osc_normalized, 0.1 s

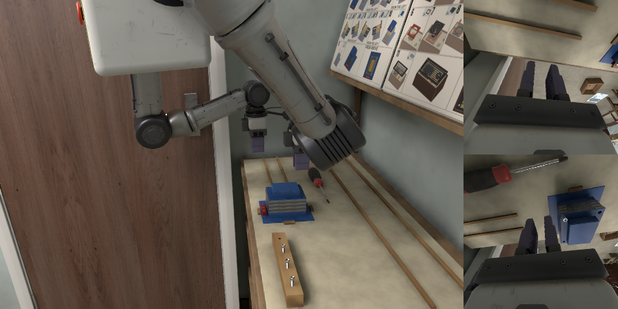R 399 114 112, 0 0 -100, -31 -95 0, 15. L 343 292 117, 0 0 -100, -31 -95 0, 22. Base. Camera -71 -700 489, 29 89 -34, 94 -33 -5

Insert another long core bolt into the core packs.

[-0.043, -0.061, 0.008, 0.000, 0.000, 0.000, 0.53, 0.000, 0.000, 0.000, 0.000, 0.000, 0.000, 0.53, 0.000, 0.000, 0.000]
